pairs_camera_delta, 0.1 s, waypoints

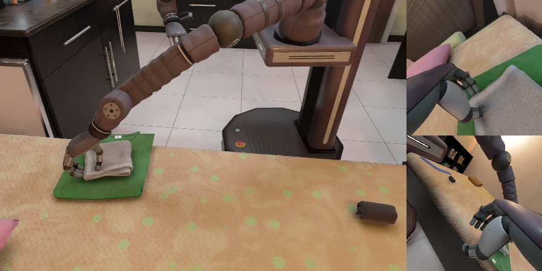R -77 -297 1196, 10 93 34, 33 29 -90, 45, tips 15 12 140, 21 72 141, 4 72 140, -12 73 136, -27 75 121. L -360 102 946, -5 81 58, 97 -9 21, 31, tips 15 -19 139, 21 -65 141, 4 -65 141, -12 -66 136, -27 -69 121. Camera 690, 0 -81 -59

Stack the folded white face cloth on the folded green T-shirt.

R: position x=+0 y=+0 z=+0 grip=+1 thumb thumb_x=+0 thumb_y=+0 thumb_z=+0 index index_x=+0 index_y=+1 index_z=+0 middle middle_x=+0 middle_y=+0 middle_z=+0 little little_x=+0 little_y=+0 little_z=+0 | L: position x=+3 y=+0 z=+2 rotation rx=-0.1 ry=-0.5 rz=-0.2 grip=-10 thumb thumb_x=+0 thumb_y=-4 thumb_z=+1 index index_x=+0 index_y=+6 index_z=+0 middle middle_x=+0 middle_y=+6 middle_z=+0 ring ring_x=+0 ring_y=+5 ring_z=+0 little little_x=+0 little_y=+5 little_z=+0
